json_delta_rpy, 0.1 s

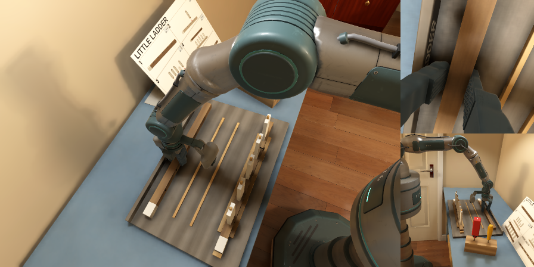R 652 209 38, 0 -1 -100, -96 -28 0, 25. Base. Camera 301 381 800, 41 -32 -85, -75 -66 -11

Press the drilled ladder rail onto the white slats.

{"arm": {"position": {"x": -0.8, "y": -0.4, "z": 16.6}, "rotation": {"roll": 0.1, "pitch": -0.7, "yaw": 0.0}, "grip": 0.15}}
